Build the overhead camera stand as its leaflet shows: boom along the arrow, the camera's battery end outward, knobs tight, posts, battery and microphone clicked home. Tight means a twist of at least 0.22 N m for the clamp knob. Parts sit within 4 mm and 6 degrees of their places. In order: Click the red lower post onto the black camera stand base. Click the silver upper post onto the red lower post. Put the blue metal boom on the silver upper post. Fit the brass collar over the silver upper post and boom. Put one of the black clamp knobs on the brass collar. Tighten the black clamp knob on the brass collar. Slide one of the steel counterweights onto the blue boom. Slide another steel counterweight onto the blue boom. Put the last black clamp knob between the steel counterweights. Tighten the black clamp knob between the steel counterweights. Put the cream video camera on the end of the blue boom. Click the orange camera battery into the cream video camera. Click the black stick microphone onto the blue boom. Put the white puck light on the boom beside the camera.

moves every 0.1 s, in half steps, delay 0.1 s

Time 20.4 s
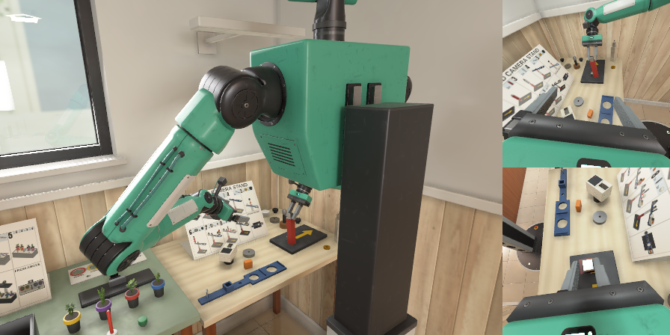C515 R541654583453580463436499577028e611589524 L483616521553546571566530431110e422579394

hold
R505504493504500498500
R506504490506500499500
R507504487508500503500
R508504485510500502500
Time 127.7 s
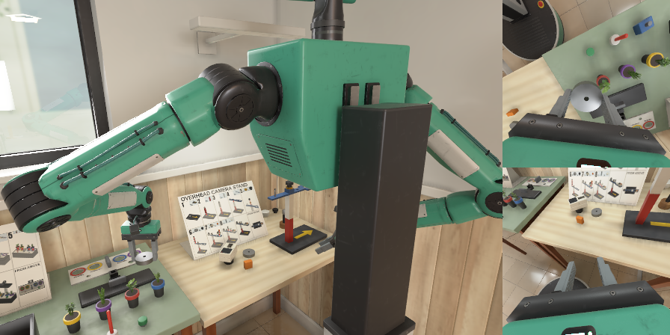C515 R558651507432564535546500589043e657571434 L408635469500600500400500499057e400548381

hold
L522484518500502500500
L543474536500506500500
L561466554500508500500
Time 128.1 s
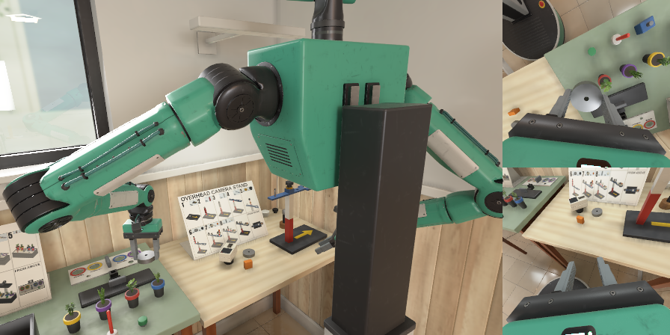C515 R558651507432564535546500589043e657571434 L411633471500600500400500500057e400548382

L571460565500508500500
L577456568500508500500
L578458570500510500500
L578458570500512500500
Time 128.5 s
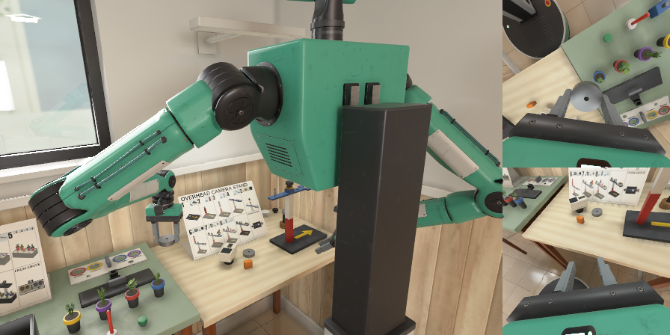C515 R559651507432564535546500589043e657571434 L428625487500600500400500508057e402558398

L579456567500512500500
L578456566500514500500
L579456567500516500500
L581456566500520500500
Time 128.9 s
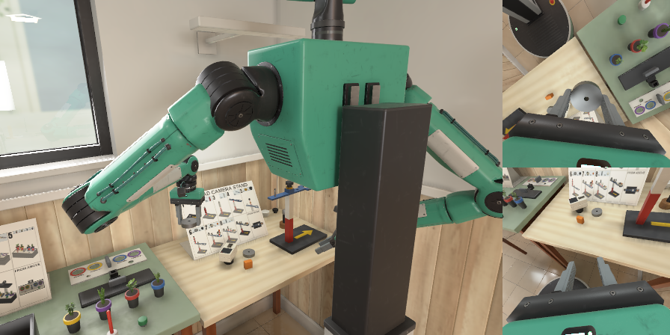C515 R559651507432564535546500589043e657571434 L442617500500600500401500517057e406564412

L582456564500524500500
L581458562502530499500
L583460561502534499500e528496595
L584466563500532500500
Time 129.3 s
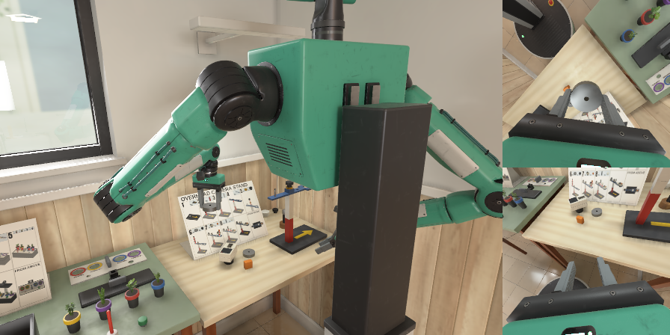C515 R559651507432564535546500589043e657571434 L462607516500600500408500539057e413567437

L584474567500530500500
L583484570500526500500
L583488570502522499500
L583492570502520499500
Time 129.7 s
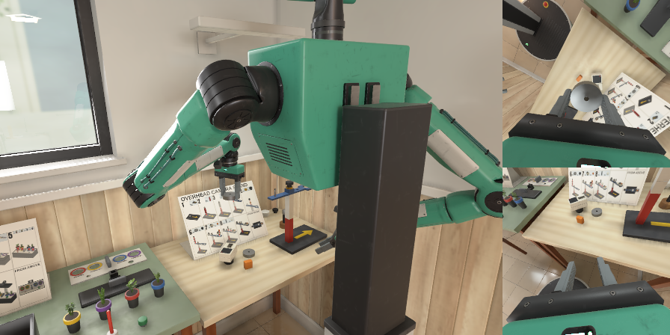C515 R559651507432564535546500589043e657571434 L480603531500600500418500557057e425566458

L581496571502518499500
L580498574502516499500
L580500574502516499500
L580502574500514500500
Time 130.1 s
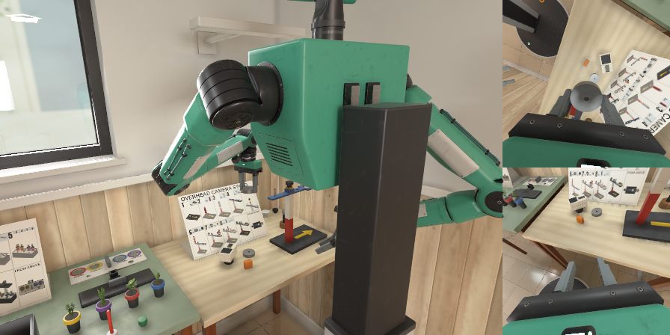C515 R559651507432564535546500589043e657571434 L498604547500600500426500567057e440563475

L578502575500514500500
L578502575502514499500
L577502573502514499500
L577504571502514499500
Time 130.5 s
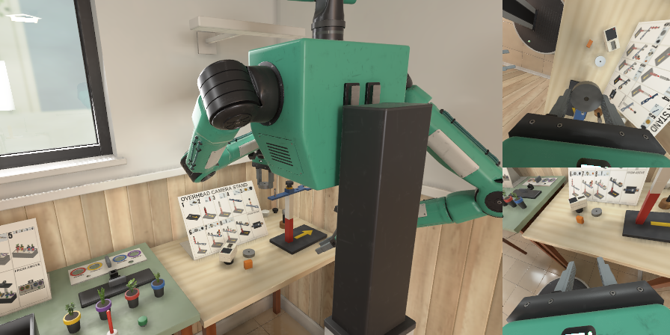C515 R559651507432564535546500589043e657571434 L515605564500600499434501575057e460557489

L573504568502512499500
L559508553503510501500
L539510536503508501500e558464526
L517506516e526476516
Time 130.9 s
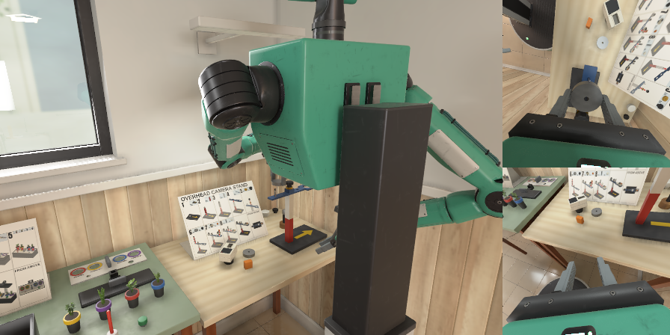C515 R559651507432564535546500589043e657571434 L529608576499600499440500580057e478549498

hold
hold
L496496497
hold
